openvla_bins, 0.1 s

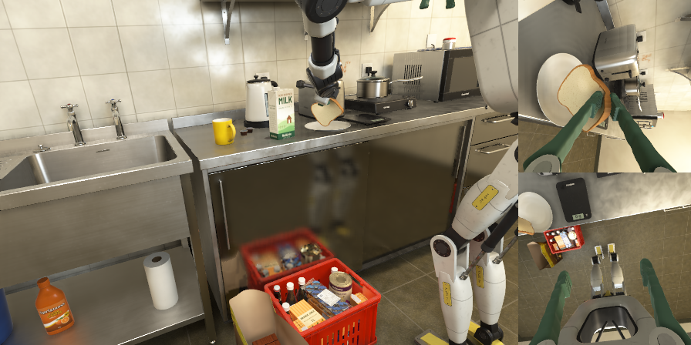R 671 -629 1119, 8 94 34, 92 -20 34, 124. L 275 -300 1204, 26 -2 96, 39 -91 -12, 9. Camera 1207, -7 -93 -35

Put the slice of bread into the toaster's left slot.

128 128 128 128 128 128 255 131 110 133 126 121 143 20
